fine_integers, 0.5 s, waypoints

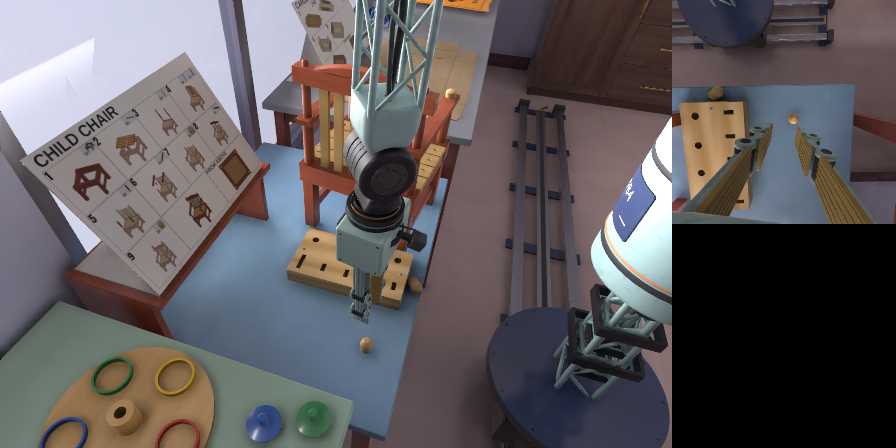R 578 299 137, -1 -1 -100, 15 99 -1, 42. Base. Camera 479 778 819, 24 -68 -70, -94 -33 0
57813,29904,13668,-2318,-31239,171,4246,0,0,0

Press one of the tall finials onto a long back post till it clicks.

56767,32268,8353,-2304,-31347,59,4246,-4,-2,-1
